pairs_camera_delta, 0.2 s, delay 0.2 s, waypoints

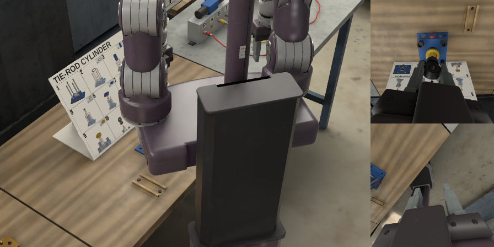R 250 -214 1782, 0 75 67, 96 -18 21, 48. L -86 -123 1717, 0 74 68, -74 45 -49, 35. Base. Camera 1321, 0 -74 -67

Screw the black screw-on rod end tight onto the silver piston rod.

R: position x=+0 y=+0 z=+0 | L: position x=+0 y=+0 z=+0 rotation rx=+0.3 ry=-0.1 rz=-0.2 grip=+12 | base forward=+0 left=+0 turn_left=+0.0
